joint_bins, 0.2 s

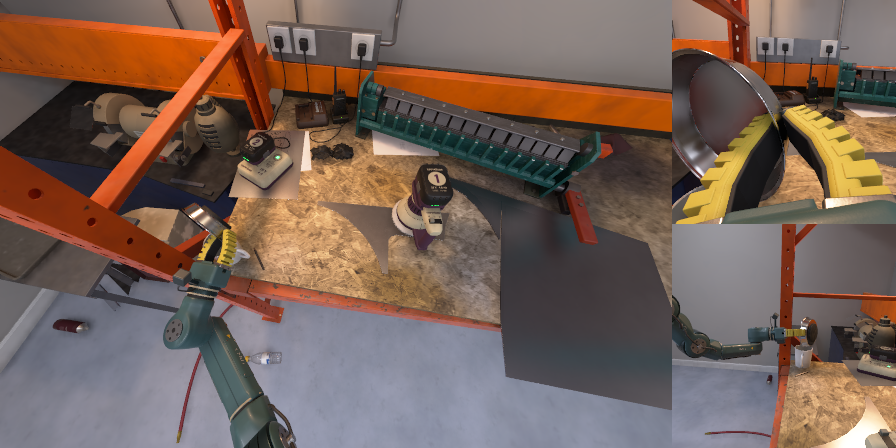R joints -53 10 10 59 -105 -56 -90, 463 329 380, 99 -1 11, -5 -95 30, 0. Torso joints 458. Base. Head 10 62. Camera 263 11 896, 46 8 -88, 17 -98 0

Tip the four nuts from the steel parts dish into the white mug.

128 133 123 120 111 120 139 1 128 128 128 128 128 128
